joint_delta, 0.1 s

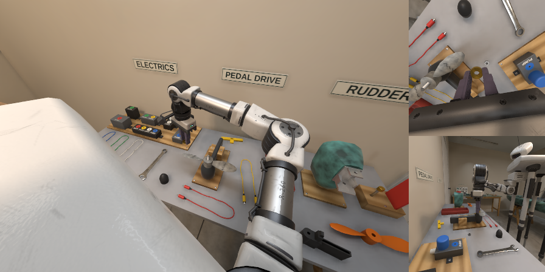R joints -10 100 -85 90 -80 96 -74, 545 451 164, 0 -2 -100, 8 100 -2, 23. Torso joints 601. Base. Camera 233 57 603, 57 51 -64, 67 -74 0

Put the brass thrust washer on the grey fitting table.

R445474468440469469499495 B500500500
